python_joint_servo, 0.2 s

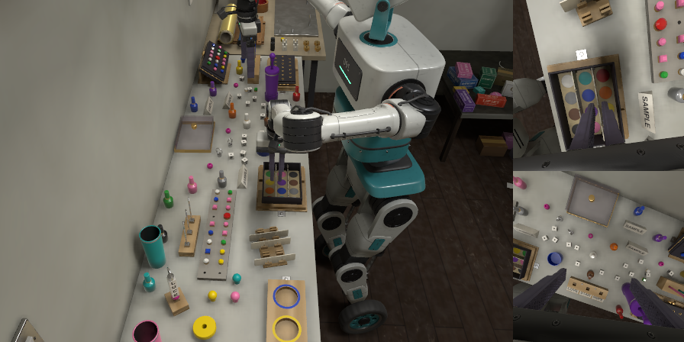R joints 124 71 -108 115 -74 98 -137, 379 -340 262, 0 0 -100, 0 -100 0, 128. L joints 99 14 -117 112 -92 65 -7, 346 33 56, 1 2 -100, 97 -22 0, 14. Torso joints 387. Base. Camera 578 1018 1029, -12 -72 -69, -99 17 0
right.servo_j([2.167, 1.246, -1.891, 2.012, -1.298, 1.716, -2.386])
right.gripper.move(0.128)
left.servo_j([1.719, 0.243, -2.042, 1.949, -1.598, 1.133, -0.117])
left.gripper.move(0.014)
torso.move(0.387)
base.move(0.000, 0.000, 0.000)

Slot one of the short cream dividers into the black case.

left.servo_j([1.799, 0.326, -2.014, 2.005, -1.527, 1.158, -0.357])
